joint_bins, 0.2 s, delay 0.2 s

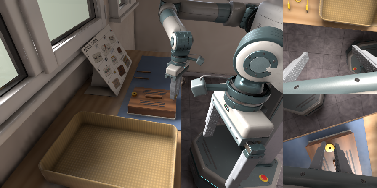R joints 96 8 -98 102 -86 82 -47, 510 71 843, 0 0 -100, 63 77 0, 25. L joints 106 74 -89 108 99 -104 35, 503 486 974, 0 0 -100, 0 -100 0, 128. Torso joints 593. Base. Camera 704 732 1351, -5 -80 -60, -100 6 0

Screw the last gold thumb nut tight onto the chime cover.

127 128 128 128 127 128 128 0 128 128 128 128 128 128 128 255 128 128 128 128
